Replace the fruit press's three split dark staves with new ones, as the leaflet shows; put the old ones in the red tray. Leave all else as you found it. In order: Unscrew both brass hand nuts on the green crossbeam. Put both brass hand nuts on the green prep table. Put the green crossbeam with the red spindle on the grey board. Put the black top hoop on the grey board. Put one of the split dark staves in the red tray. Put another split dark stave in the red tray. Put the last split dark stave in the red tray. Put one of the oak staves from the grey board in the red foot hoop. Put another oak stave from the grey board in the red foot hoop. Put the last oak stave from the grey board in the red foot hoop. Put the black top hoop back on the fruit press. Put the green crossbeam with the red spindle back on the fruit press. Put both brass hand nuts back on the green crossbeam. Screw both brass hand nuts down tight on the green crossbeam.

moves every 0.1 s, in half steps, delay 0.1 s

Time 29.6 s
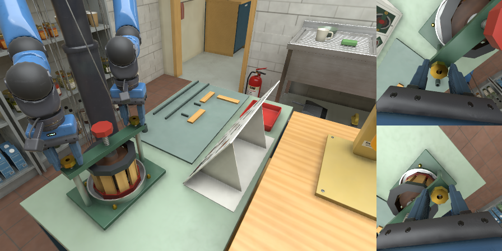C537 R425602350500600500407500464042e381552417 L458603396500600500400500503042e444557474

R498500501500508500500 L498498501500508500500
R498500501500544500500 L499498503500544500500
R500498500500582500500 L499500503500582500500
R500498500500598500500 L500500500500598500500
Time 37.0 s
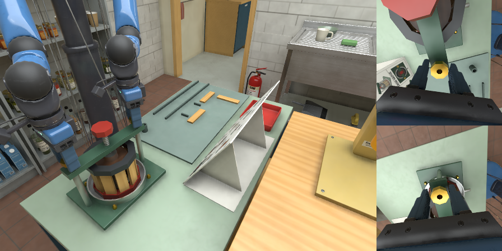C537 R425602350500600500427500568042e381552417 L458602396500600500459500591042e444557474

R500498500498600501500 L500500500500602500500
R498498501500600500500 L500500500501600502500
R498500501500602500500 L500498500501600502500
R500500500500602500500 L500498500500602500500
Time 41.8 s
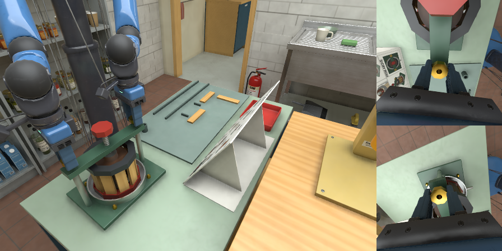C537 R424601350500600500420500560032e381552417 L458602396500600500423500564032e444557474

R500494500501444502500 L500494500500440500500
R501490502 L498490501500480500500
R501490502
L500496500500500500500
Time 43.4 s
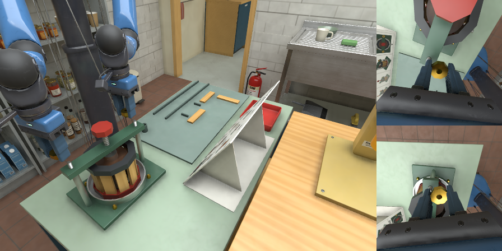C537 R417596352498600502409498541032e378554418 L450597400502600496413503549032e441561477

R427562515499576514500 L423564534514592496500
R448588507498566508500 L438586525512594497500
R468602500496552500500 L453596518506596503500
R473606497495546496500 L463600517503598505500
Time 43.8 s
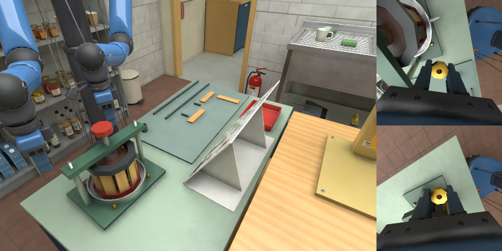C537 R402612355494600504442493581032e371562423 L434612407504600502467500594032e433566484

R474604499494544494500 L466600513499598505500
R475602501493544492500 L468602512499596505500
R479598501493540492500 L472600512498590504500
R486584499495524496500 L482588508499556503500
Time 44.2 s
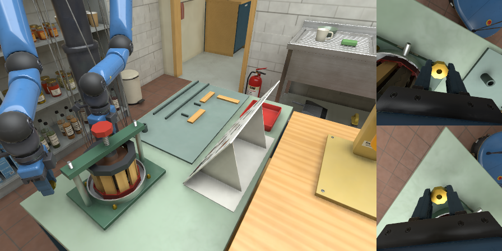C537 R397636355499600501473498596032e366566426 L427635410501600501540499592032e430569488

R495570499 L491574505498520501500
R499552498 L497554499498504501500
R502534499 L500536500
R501516502500500500500 L502516499
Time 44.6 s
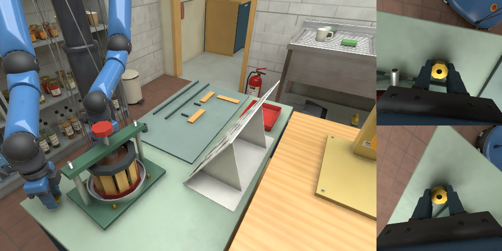C537 R395650355500600500480500598032e365565424 L424651410500600500555500583032e429568487

hold
hold
R500500500
R502500499500500500518 L501502502500500500518
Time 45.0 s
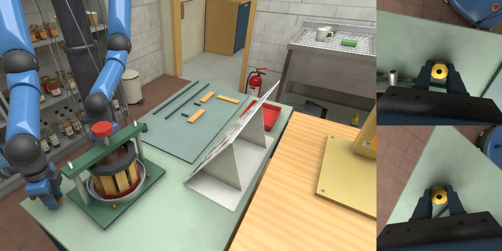C537 R395651355500600500480500598032e366564423 L425652410500600500555500584032e430568486

hold
R500500500
hold
hold
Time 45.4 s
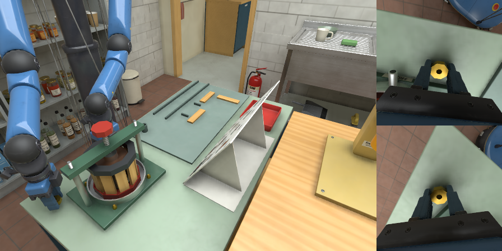C537 R396651355500600500480500598038e366564423 L425652411500600500555500584042e430568486

hold
R500496500 L500492500
R500480500 L502460499500498500500
R500466500 L503426498497490502510
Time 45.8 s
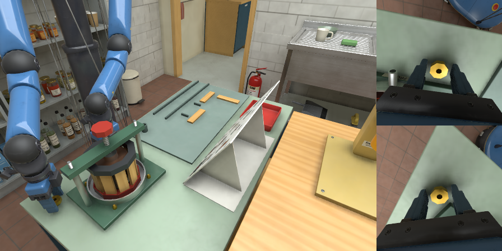C537 R396651355500600500480500598050e366564423 L425650411500600500555500584050e430568487

R498462501 L513404495486470508500
R499468503 L524394493476450514500
R501480502 L530386492473440521500
L533382490473436525500
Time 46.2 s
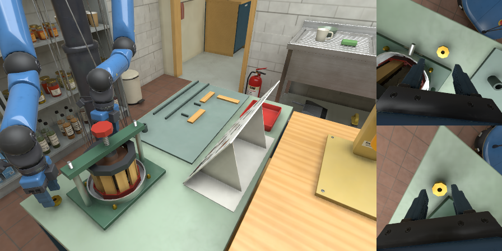C537 R395643355500600500480500598050e365566426 L428629409494599486529515594060e432573496

L540388477477432532500
L545400462483426538500
L553420444491420545500
L558440429500416551500
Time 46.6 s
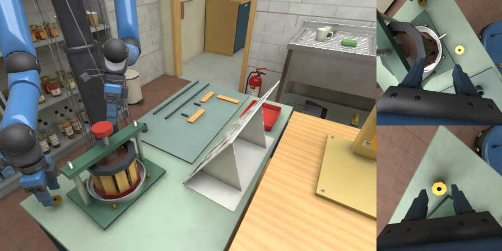C537 R396643355500600500480500598050e365566426 L438605403483592464471530591060e437575500

L549460418507424552500
L534480412510438548500
R500498500 L513510423506462534500
L491538441501484518500
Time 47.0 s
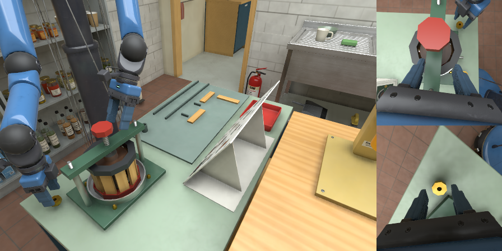C537 R396643355500600500480500598050e365566426 L447598384471585457422504563060e445567487

L479548461500494507500
L480542477500498500460
L488526488
L496510498
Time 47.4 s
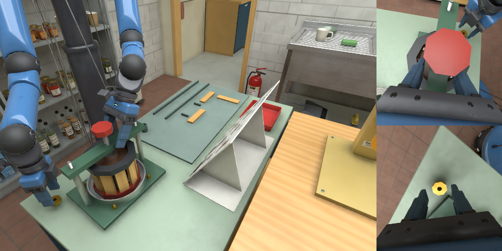C537 R395643355500600500480500598050e365566426 L443608376468584457419499559060e445562480

hold
hold
hold
hold
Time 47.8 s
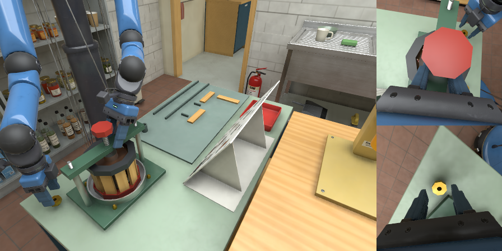C537 R396643355500600500480500598050e365566426 L443608376468584456419500559040e445562480

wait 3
L500482500
L500462500
L499446498
L498446501
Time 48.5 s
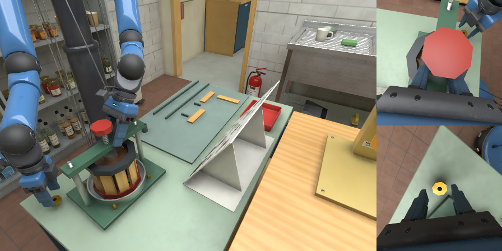C537 R396643354500600500480500598050e365566426 L443605376469585457419500559040e445562479

L498446513497502502500
L499442533498506501500
L501462564501510502500
L504490593501514502500
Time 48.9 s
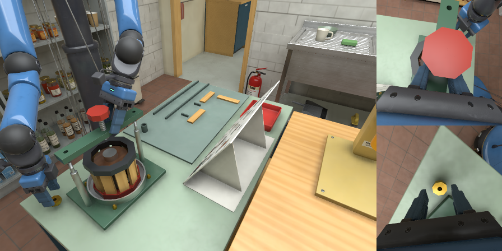C537 R396643355500600500480500598050e365566426 L443594379468585458420500561040e445563480

L506516605498514501500
L509530606497514502500
L512538604497514502500
L512540600496514500500
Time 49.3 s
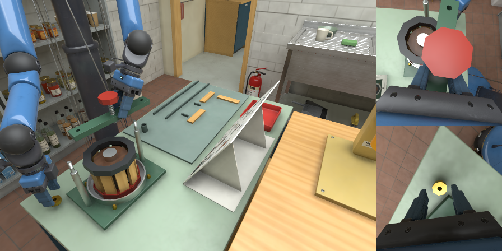C537 R396643355500600500480500598050e365566426 L445597400463584461427500568040e444573496

L513544597497512499500
L515550596498512501500
L517558592501512502500
L519564588503510501500
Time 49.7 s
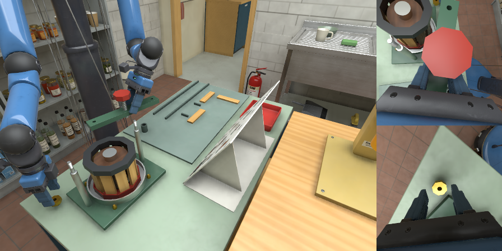C537 R396643355500600500480500598050e365566426 L448607422460584463434502575040e441580515

L522566585503508501500
L522568580501506502500
L518562566500506500500
L513554550500506500500
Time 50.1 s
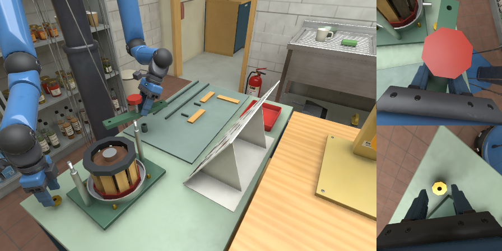C537 R396643355500600500480500598050e365566426 L453623440457584467439500579040e437582528

L508542530
L503530512
L502514503500500500500
L499502503
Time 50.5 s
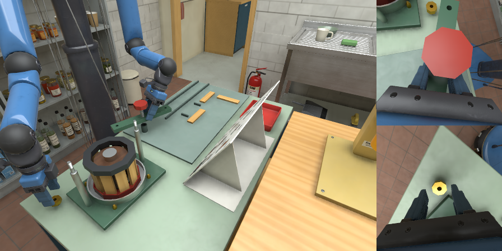C537 R396643355500600500480500598050e365566426 L455633447456584468441500581040e435582532

hold
hold
L498496501
L498498501499500503500
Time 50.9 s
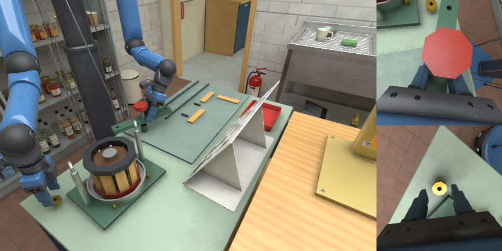C537 R396643355500600500480500598050e365566426 L455634448457585469442500581040e435582532

L499504503
L499508503
L498512501
L498510501498500501500
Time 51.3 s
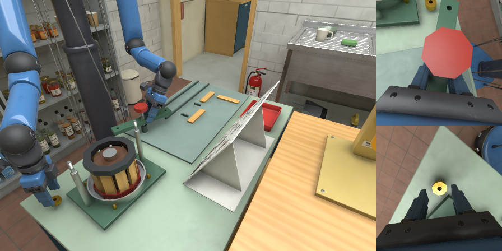C537 R396643355500600500480500598050e365566426 L455636448456584469442500581040e435582532

L499504503
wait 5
L498494501
hold
hold
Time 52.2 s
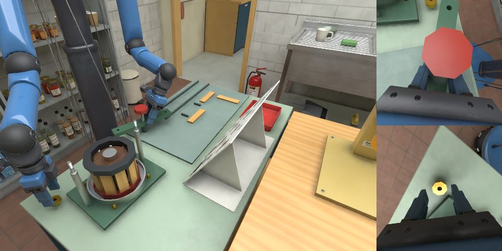C537 R396643355500600500480500598050e365566426 L455638448456584469441500581040e435582532

R515470514500500500490 L498502501
R533438529 L497512502498500501520
R544418539501500497500 L498510504
R550410545501502497500
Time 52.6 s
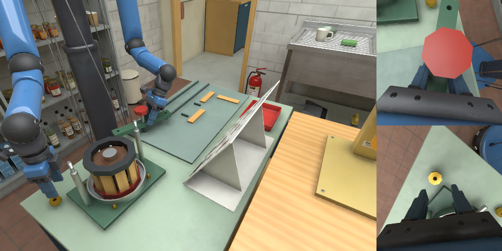C537 R401634359500600500480500598048e365568430 L455640448456584468441501581041e435582532

R554406545
R557406545502502499500 L500500500
R565416548497510499500
R575432553497518502500 L503494501
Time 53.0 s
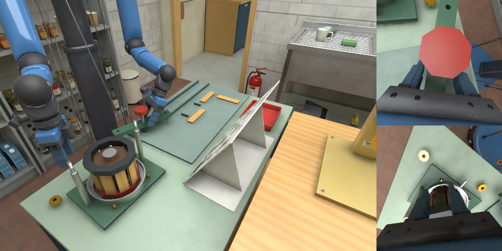C537 R413614369502600499482501598040e368570435 L455640448456584468441500581060e435582532

R584460564499518503500 L515468510
R589486568501516502500 L526442520
R586502568503514501500 L529442522
R577512559504510500500 L526454520
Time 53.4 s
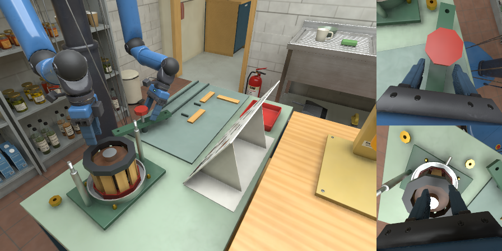C537 R432607383500600498496502600040e377569439 L459632451456584468441501581060e435582532

R550526538504506500500 L515474510
R524538516 L504492502
R506542503
R500538500501500497472
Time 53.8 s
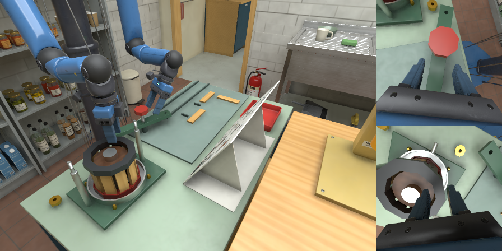C537 R441614390499600500500500600040e382567441 L461627453456584468441500581060e435582532

R498524501
hold
hold
hold
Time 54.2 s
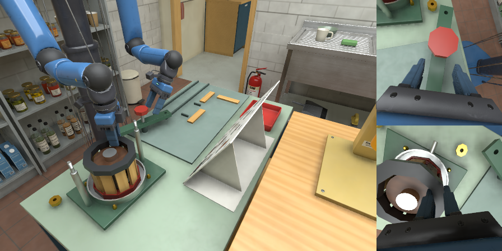C537 R441618390500600500500500600022e381568442 L461627453456584468441500581060e435582532

hold
hold
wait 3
L502500499
hold
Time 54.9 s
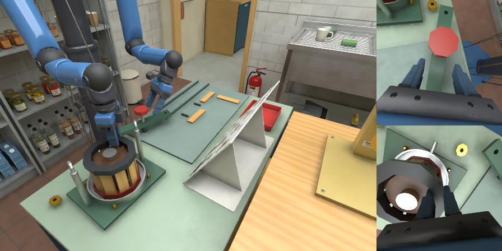C537 R441618390500600500500500600022e381568442 L461627453456584468441500581060e435582532

hold
hold
R500480500 L526482520
R502458499500498500500 L550468538
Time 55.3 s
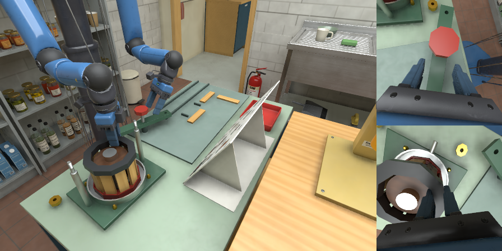C537 R441618390500600500500500600022e381568442 L462627453456584468442500581060e435582532

R510436494496486500500 L557466541
R523418489491470501500 L548470534
R542408485486448504500 L528482520
R555414486483428507500 L509494507
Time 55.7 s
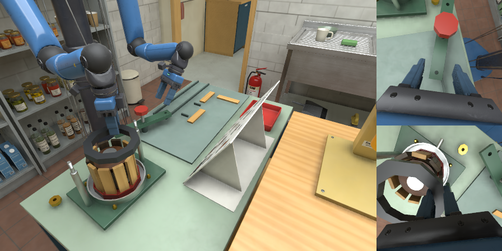C537 R445603388500600497483503598022e384566440 L473620461456584468441501581060e438582531

R563438509491416505500 L501498502
R567468535504410502500
R566496556510408501500
R560518571511410498500
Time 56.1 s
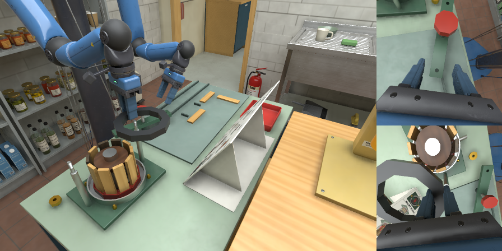C537 R459592392500600495425503566022e395558438 L474619461456584468441500581060e439582530

R548544574508420498500
R532566570503432498500
R510584561501446497500
R496596556499456498500
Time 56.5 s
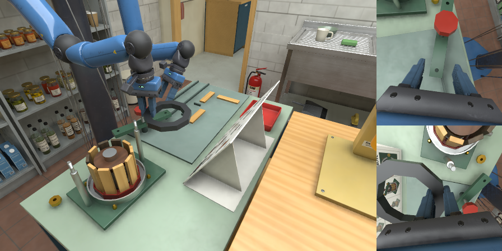C537 R469604407501600501401501513022e399557443 L474619461456584468441500581060e439582530

R491602552499460498500
R490602550499460498500
R490600550499458498500
R491598547500462500500
